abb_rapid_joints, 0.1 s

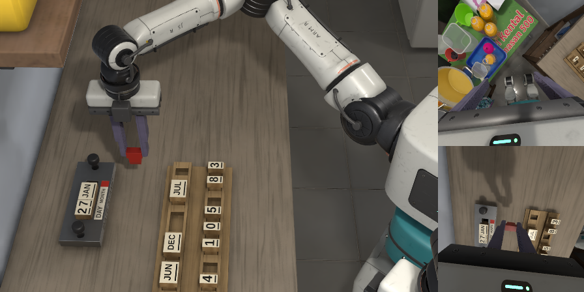R joints 14 116 -19 87 -64 89 -51, 325 -597 109, -1 1 -100, -64 77 1, 31. L joints 144 10 -116 68 143 -100 50, 437 60 288, 0 0 -100, 0 -100 0, 128. Torso joints 212. Base. Camera 825 111 1072, -48 -46 -75, -67 74 -2
T_ROB_R: MoveAbsJ [14.3,116.1,-19.4,86.8,-64.1,88.8,-51.2], vmax, fine, tool0;
T_ROB_R: g_MoveTo 30.7;
T_ROB_L: MoveAbsJ [143.9,10.1,-116.2,68.4,143.0,-99.6,50.2], vmax, fine, tool0;
T_ROB_L: g_MoveTo 128.0;
Set_torso [212.4];
Set_base [0.0,0.0,0.0];

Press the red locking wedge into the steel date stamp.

T_ROB_R: MoveAbsJ [-2.3,113.9,-5.2,75.2,-65.1,89.2,-55.4], vmax, fine, tool0;
T_ROB_R: g_MoveTo 0.7;
T_ROB_L: MoveAbsJ [143.8,10.1,-116.2,68.3,143.1,-99.6,50.2], vmax, fine, tool0;
